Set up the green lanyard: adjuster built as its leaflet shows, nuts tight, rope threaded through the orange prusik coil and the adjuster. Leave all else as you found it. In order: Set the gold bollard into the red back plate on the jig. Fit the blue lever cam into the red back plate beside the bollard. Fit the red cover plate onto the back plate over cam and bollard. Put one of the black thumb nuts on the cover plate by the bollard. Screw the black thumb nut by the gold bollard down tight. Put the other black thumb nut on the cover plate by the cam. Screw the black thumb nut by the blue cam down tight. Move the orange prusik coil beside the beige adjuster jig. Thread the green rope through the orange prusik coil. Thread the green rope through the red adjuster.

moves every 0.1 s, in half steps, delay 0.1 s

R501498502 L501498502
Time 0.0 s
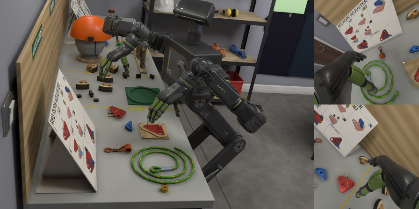C526 R472656627500600501410500457096t515488623i521606624m504606625r487607622l472604602e457621704 L524660551500600500590500543096t515512623i521394624m504394625r487393622l472396602e608654557

hold
Li501500500r500511501l500502501
R501498504 Li502500500m501500500r500542494l502524507
L501496504m502500500r502564467l506554496
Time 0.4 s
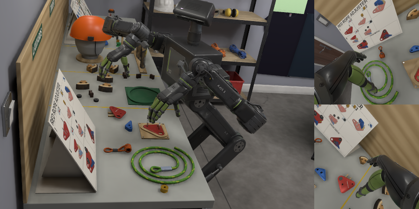C526 R472656627500600501410500457096t515488623i521606624m504606625r487607622l472604602e457621704 L524660551500600500590500543096t515512623i522395624m504394625r487409622l472402605e608654557

Lr503552448l507562468
Li501500500r502525456l504538454
Ll502512463
Lr500500495l500500484
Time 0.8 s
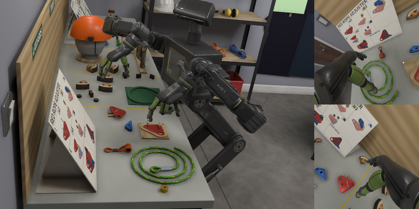C526 R472656627500600501410500457096t515488623i521606624m504606625r487607622l472604602e457621704 L524660551500600500590500543096t515512623i523395624m506394625r490461572l478462570e608654557

Lr500499495l501500494
Lr500500498l501500498
L500498500r500500498l500499499
L497498495500502500500r500499499
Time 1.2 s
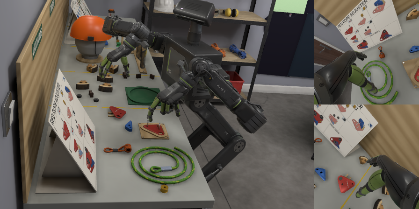C526 R472656627500600501410500457096t515488623i521606624m504606625r487607622l472604602e457621704 L524660551500600500590500543096t515512623i524395624m506394625r490461568l479461560e608654557

L495498492502504499500r500499499e493502497
L491498489503506501500r500499499e491504497
L489496483503506501500r500500499e491500497
L489496479502506499500e490496495
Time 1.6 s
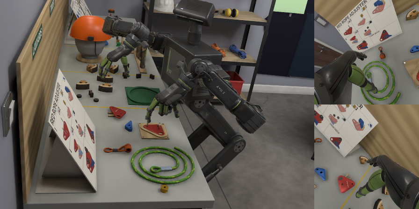C526 R472656627500600501410500457096t515488623i521606624m504606625r487607622l472604602e457621704 L522660547500600502592499540096t515512623i524395624m506394625r490460567l478461560e607654556

L488498474502506499500e490496495
L488498470504508499500e487498494
L488496467503508501500e487496494
L488498463503508501500e487494494
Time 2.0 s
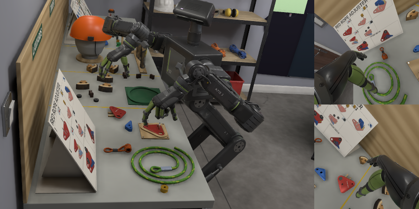C526 R471656627500600501410500457096t515488623i521606624m504606625r487607622l472604602e457621704 L520660541501600504594497535096t515512623i524395624m506394625r490460566l478461560e604652555

L490500459503508501500e484494494
L491498453501506502500e484492494
L494500451500506500500e487490494
L499498448498504501500e490486495
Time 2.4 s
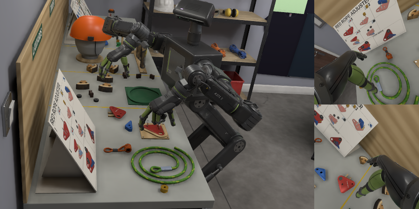C526 R472656627500600501410500457096t515488623i521606624m504606625r487607622l472604602e457621704 L518661531502600506595496529096t515512623i524395624m506394625r490460566l478461560e601650554

L504500447e499486498
L507502445498502501500e498486497
L512500445497502502500e495486496
L516500444e499486496
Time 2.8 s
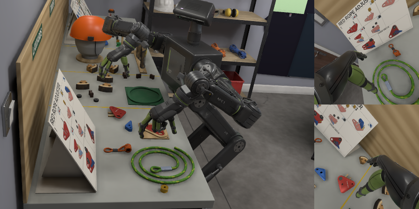C526 R472656627500600501410500457096t515488623i521606624m504606625r487607622l472604602e457621704 L519661518502600505596497528096t515512623i524395624m506394625r490460566l478461560e600647553

L520502446497498502500e504488499
L522502450e504488499
L525502455496498501500e502490499
Re502498499 L525502458496498501500e503490501
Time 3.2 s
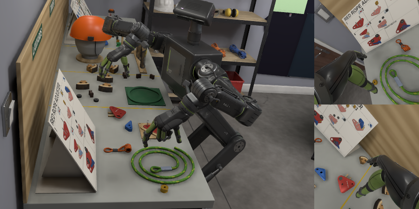C526 R472655627500600501410500457096t515488623i521606624m504606625r487607622l472604602e457621704 L524662507501600503596498529096t515512623i524395624m506394625r490460566l478461560e600645553

L522502464497496502500e502494499
L521500470e502496499
L521502477497498499500e503496501
L515500483497498499500e503496501
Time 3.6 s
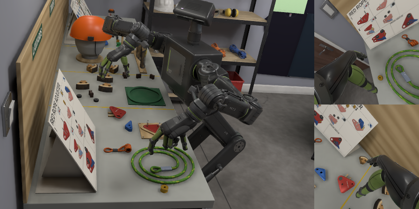C526 R472655627500600501410500457096t515488623i521606624m504606625r487607622l472604602e457621704 L528663500500600501595500530096t515512623i524395624m506394625r490460566l478461560e600644553

L510500489
L505498497
hold
L502496503
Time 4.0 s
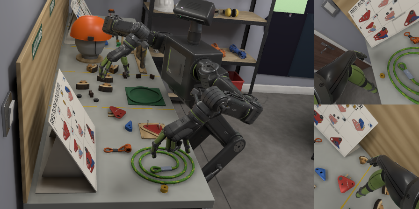C526 R471656627500600501410500457096t515488623i521606624m504606625r487607622l472604602e457620704 L530664498500600501595500531096t515512623i524395624m506394625r490460566l478461560e601643553

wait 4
L501494504
hold
L501494504
L502496503
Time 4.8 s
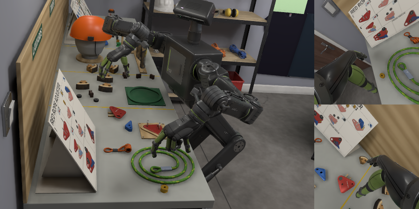C526 R471656627500600501410500457096t515488623i521606624m504606625r487607622l472604602e457620704 L530663498500600501595500531096t515512623i524395624m506394625r490460566l478461560e601643553

hold
Lt500499500i500501500m500501500
L502522503498500501500t500488501i500515501m500512500
L499560503i500515501
L499586503t500486501i500513500m500512500
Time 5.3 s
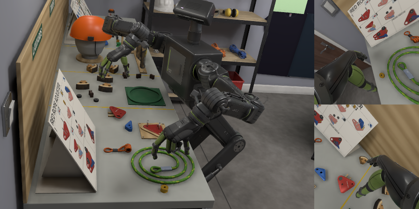C526 R471656627500600501410500457096t515488623i521606624m504606625r487607622l472604602e457620704 L530670498500600500595500531083t515503624i524407626m506403625r490460566l478461560e604642554

L501592502t500488500i500511500m500512500
L501566502498498501500t500487500i500512500m500512500
L501530502t500487500i500511500m500512500
Lt500495500i500505500m500506500
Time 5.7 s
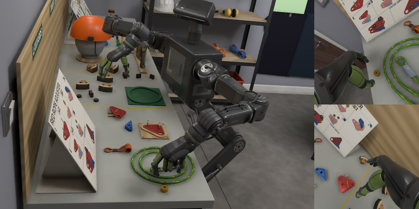C526 R472656627500600501410501457096t515488623i521606624m504606625r487607622l472604602e457620704 L530684498500600499595500531054t515488624i524421625m506417625r490460566l478461560e608641556

Lt500497500i500503500m500505500
Lt500497500m500504500
Lt500500499i500501500m500501500
Lt500491499i500506499m500505499r500500498l501500498
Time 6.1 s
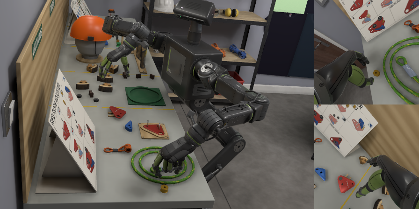C526 R471656627500600501410500457096t515488623i521606624m504606625r487607622l472604602e457620704 L530684498500600499595501531046t515484624i524423625m506422625r490460566l478461560e608641556

L499516503t500496500i500503500m500503500r500500499l501500499
L501546502502500499500t501489499i500505499m500506499r500500498l501500498
L503560501t500503500i500497500m500499500r500500501l500500501
R501498502 L503550501
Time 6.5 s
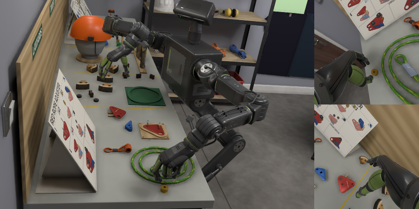C526 R471656627500600501410500457096t515488623i521606624m504606625r487607622l472604602e457620704 L530692498500600500595500531034t516477624i524428625m506427625r490460565l479461558e607641556

L501538502t499506501i500496501
L499534503
L501526504
hold
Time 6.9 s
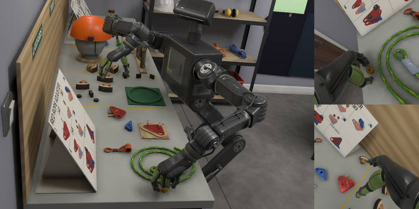C526 R472656627500600501410500457096t515488623i521606624m504606625r487607622l472604602e457620704 L530700498500600500595500531044t515483624i524424626m506424625r490460566l479461560e607642555

hold
L501496502t500497500i500502500
Lt500494500i500506500m500504501
Lt500494500
Lt500495500i500506500m500505500
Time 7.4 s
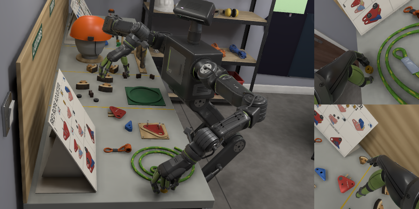C526 R472656627500600501410500457096t515488623i521606624m504606625r487607622l472604602e457620704 L530701498500600500595500531037t515479624i524427626m506426625r490460566l479461560e607642555

Lt500495500i500506500m500506500
Lt500496500i500506500m500506500
Lt500496500i500506500m500505500
Lt500495500i500506500m500506500
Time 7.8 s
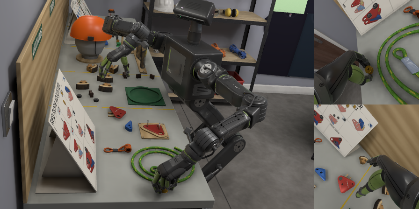C526 R471656627500600501410500457096t515488623i521606624m504606625r487607622l472604602e457620704 L530701498500600500595500531025t515473625i524434626m506433626r490460566l479461560e607642555

Lt500495500i500506500m501506500
Lt500501500i500501500m501506500
Li500500499m500506499
Lt501495499i499505499m500501499
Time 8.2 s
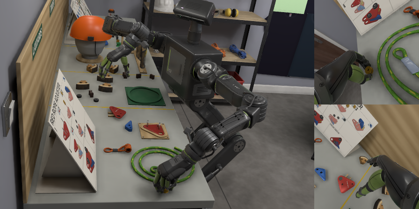C526 R471656627500600501410500457096t515488623i521606624m504606625r487607622l472604602e457620704 L530701498500600500595500531020t515473625i524437626m507439626r490460566l479461560e607642555

Lt501488498i499507499m500501499r500500499l500500499
Lr500500497l501500497
Lt501489497i499506498m500503499
Li499507497m499504498r500500497
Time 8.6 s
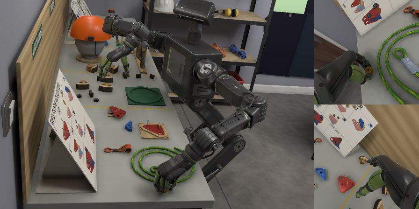C526 R472656627500600501410500457096t515488623i521606624m504606625r487607622l472604602e457620704 L530701498500600500595500531018t515471625i524438627m507439626r490460564l479461558e607642555

Lr500500497l501500498
Li499508498l500500498
Lt501489498r500500497l500500498
Lr500500497l500500498
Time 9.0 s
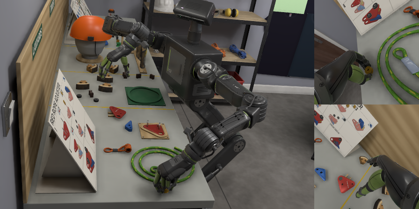C526 R471656627500600501410500457096t515488623i521606624m504606625r487607622l472604602e457620704 L530701498500600500595500531017t515471624i524438626m506440625r490460561l479461556e607642555

hold
Lt502489497r500499498l500499498
L499490503
L501480502
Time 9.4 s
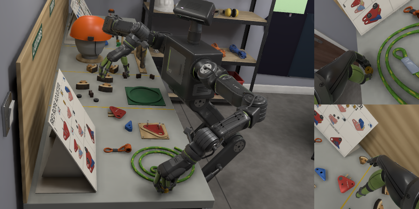C526 R472656627500600501410500457096t515488623i521606624m504606625r487607622l472604602e457620704 L530701498500600500595500531017t514471625i525439626m506439625r490460558l479460553e607642555

L502458503r500499498l500499498
L503432505
L495416515
L487418528500502500500i498508497r499498499l500499500
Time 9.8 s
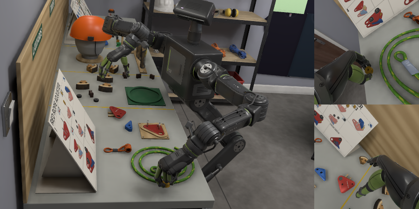C526 R472656627500600501410500457096t515488623i521606624m504606625r487607622l472604602e457620704 L530690498500600500595500531017t514471625i525439626m506439625r490459556l478459551e608640556

L474428548
L462444570
L455454584m500503499
L453458588502500499500t502487497i498509497
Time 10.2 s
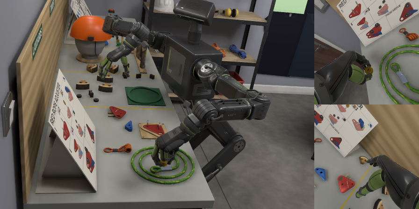C526 R471656627500600501410500457096t515488623i521606624m504606625r487607622l472604602e457620704 L523677509500600500595500531017t514471625i524439626m506440625r490457556l478458551e609639556

L451460589t502486496m500504499
L451462589
L451462589500500500500
L453466588
